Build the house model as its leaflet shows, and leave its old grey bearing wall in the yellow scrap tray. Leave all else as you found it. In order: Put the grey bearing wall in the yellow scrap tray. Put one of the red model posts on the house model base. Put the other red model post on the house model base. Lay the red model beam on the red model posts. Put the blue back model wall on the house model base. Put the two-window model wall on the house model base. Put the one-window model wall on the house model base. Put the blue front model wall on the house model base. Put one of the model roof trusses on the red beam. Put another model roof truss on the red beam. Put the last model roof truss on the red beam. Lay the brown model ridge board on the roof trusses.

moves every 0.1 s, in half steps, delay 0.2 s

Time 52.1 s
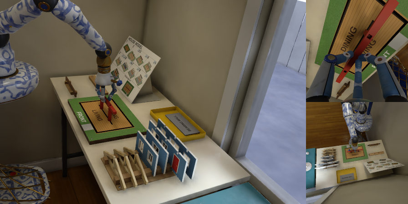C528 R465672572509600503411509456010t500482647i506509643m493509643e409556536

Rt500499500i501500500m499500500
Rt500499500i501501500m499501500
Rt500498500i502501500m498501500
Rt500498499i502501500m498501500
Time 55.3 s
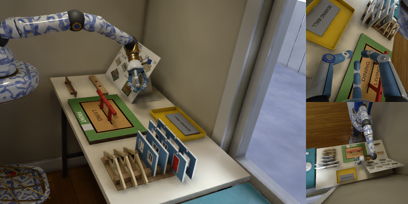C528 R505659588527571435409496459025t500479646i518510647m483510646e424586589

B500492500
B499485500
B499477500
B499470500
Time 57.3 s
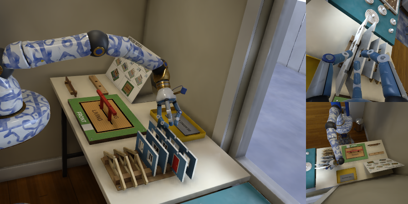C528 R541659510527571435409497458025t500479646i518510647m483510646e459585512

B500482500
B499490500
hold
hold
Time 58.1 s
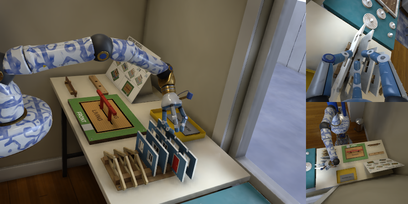C528 R545659501527571435409497458025t500479646i518510647m483510646e464585501

R500518500499502498500
R500536500497502497500
R501542502
R500542500499500498500t500503500i497498500m502499500
R500538500t500505500i495497500m503498500
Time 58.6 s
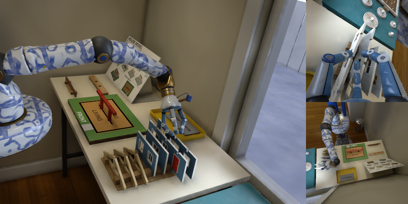C528 R545662501527570434409497459025t500479646i518510647m483510646e464588502

R500530500m504498500
R498516501t500505500i495497500m504498500
Rt500505500i495497500m504498500
Rt500505500i495497500m504498500
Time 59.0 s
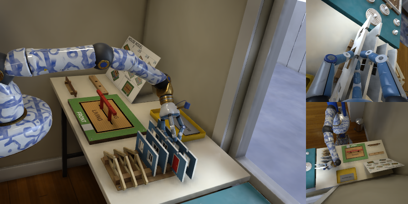C528 R545671501528569434409498459017t500483646i514508647m485509646e465594504

Rt500499500i494496499m504497500
Rt500504498i494496497m504497498
R500500500t500513493i486490490m512492492
Rt500522488i480486484m520488485
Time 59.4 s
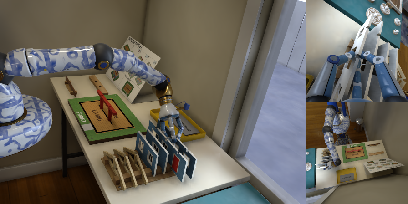C528 R545672501528569434409498459010t500486647i510507648m489507647e465594504

Rt500523487i480485483m520486484
Rt500522487i481484484
Rt500522487m517486486
hold
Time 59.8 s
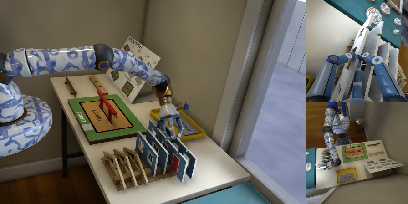C528 R545672501528569434409498459003t500487646i505506645m494506644e465595504

Rt500521488i482483484m517485486
hold
hold
hold
R499498498t500522487i483482484m516485486
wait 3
R500484500i484482485m515484487
R498468501
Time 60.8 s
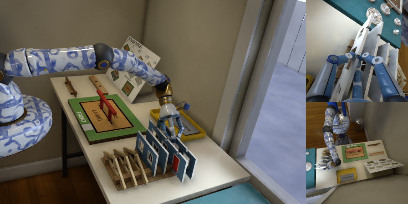C528 R545672501528569434409498459003t500487646i505505645m494505644e465594503

R498452501
R497438503
R491422518
R482410534t500523486i485482486m514485487
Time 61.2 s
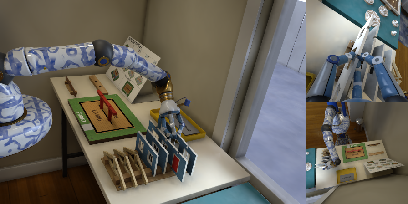C528 R545666501529569434409498459003t500487646i505505645m494505644e465590503

R472414552
R465426563500498500500
R461446558498488501500i486481486
R459466546498476501500
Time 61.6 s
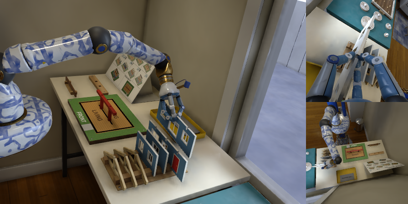C528 R541648508529569434409498459002t500487647i505505645m494505644e461579504

R465480532499468503500i487481486m513484488
R469488521501464502500
R470494517501464502500
R468496518501464502500
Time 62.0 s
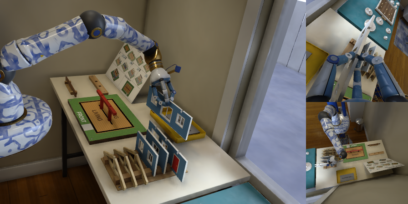C528 R533639519539569439417497444002t500487647i505505645m494505644e455566505

R468498518501464502500
R467500516500464500500t500524485i488481487m512485489
R469500515500464500500
R470500517501462502500
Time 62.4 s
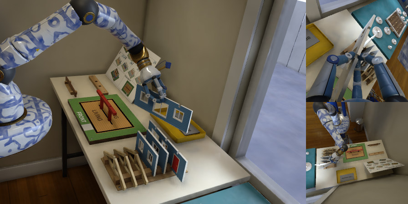C528 R527639523554569452436497423002t500487647i505505645m494504644e449554500

R470498517501462502500
R469498515501464502500i489480488m511484490
R469500515499464503500
R471500514499462503500
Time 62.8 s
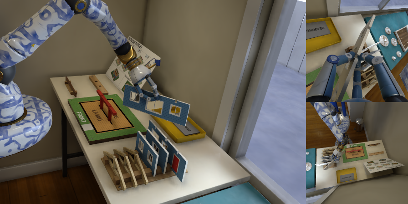C528 R521639528566568469461496408003t500487647i505505645m494504644e442545496

R472500516501462502500
R472500516501464502500
R473500518501464502500t500525484i490481488m510485490
R474498518501462502500
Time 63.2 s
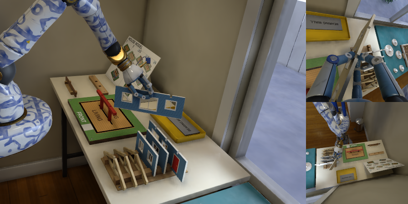C528 R514639532571569488488495401002t500486647i505504645m493504644e436539492

R475500519501462502500
R477500519501462502500
R480500520501462502500
R480500522503464501500m509484490
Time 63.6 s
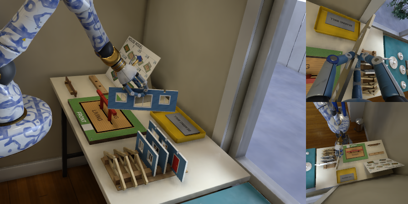C528 R509639537571570508516495401003t500486647i505504645m493504644e432535488

R481500524503462501500
R483498523501462502500
R483498525501462502500t500526483i491481489
R484500527503462501500
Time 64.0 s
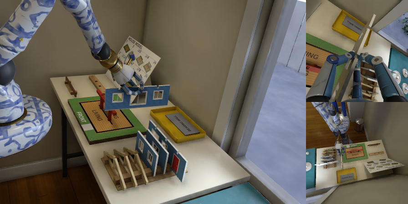C528 R504640541567570525540495408003t500486647i505504645m493504644e431534483

R487500528503462501500
R489500527501462502500
R489500529501462502500
R490500531503462501500
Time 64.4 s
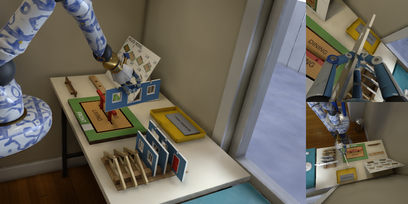C528 R500640548554571545567495426003t500486647i505504645m493504644e434535476

R492500532503462503500
R493500534503462503500
R493500534501462502500
R495500534501462502500
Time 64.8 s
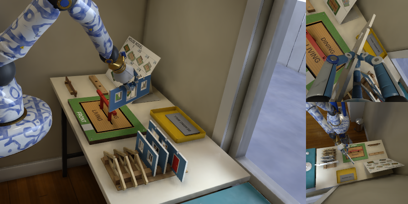C528 R497640554541572556583496445003t500486647i505504645m493504644e440540470

R496500536503462503500
R496500536503462503500
R495502534501462502500
R493502534501462502500
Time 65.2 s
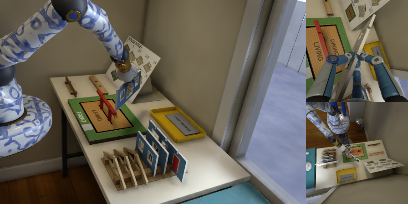C528 R494641563519572566597498474003t500486647i505504645m493504644e447547467

R494502536501462502500
R494502536501462504500
R492506537501464504500
R493510534503464501500
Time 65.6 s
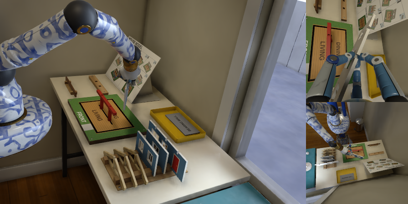C528 R493641570501573569600499499003t500486647i505504645m493504644e454555470

R492514532503462501500
R492522532501464502500
R492546531501472502500
R492570524501480502500
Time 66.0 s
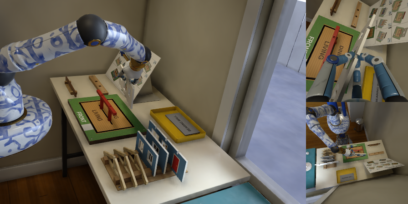C528 R490644578478572565595501531003t500486647i505504645m493504644e461566477

R493584511
R496584501
R497566497
R497544497
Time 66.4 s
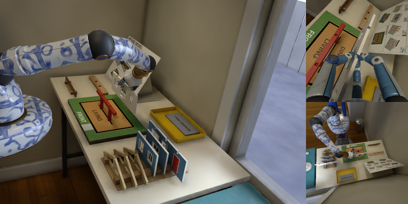C528 R488658583466572561589503546003t500486647i505504645m493504644e466579485

R499520498
hold
hold
hold
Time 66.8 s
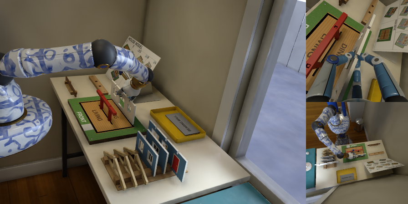C528 R488669583467572561589502546003t500486647i505504645m493504644e468585485

R503502501499498496500
R503504503497498492500
R503506503
R501510502
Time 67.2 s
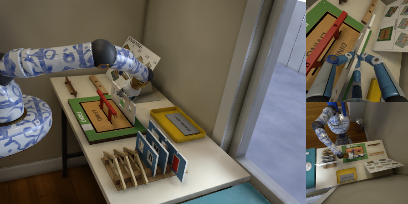C528 R488669583468573560589501546003t500486647i505504645m493504644e468585486

R500512500
R498512501
R498508505
R497504510
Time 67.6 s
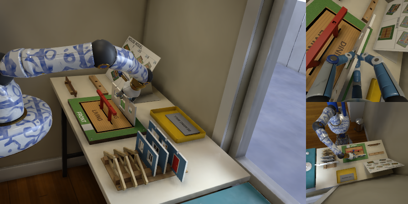C528 R488671583469574560589500546003t500486647i505504645m493504644e468586487

R498504505503500501500
R499506498
R502510495504500501500
R504512494505500502500
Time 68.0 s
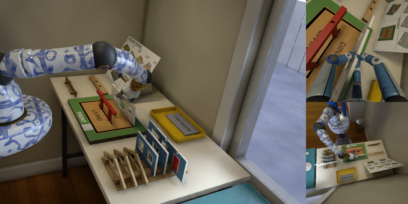C528 R488673584468573561589500546002t500486647i505504645m493504644e468588488

R502510495
R501508497
hold
R500502500
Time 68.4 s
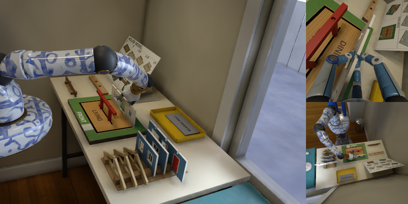C528 R489675584467571562589500546003t500486647i505504645m493504644e469591486

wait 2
Rt500514492i494493495m505493496
R500500500t500500501i499500500m501500500
Rt500499500i501500500m499500500
Rt500499500i501500500m498500500
Rt500499499i502500500
Rt500498499i503501499m498501499
Rt500498499i503501499m497501499
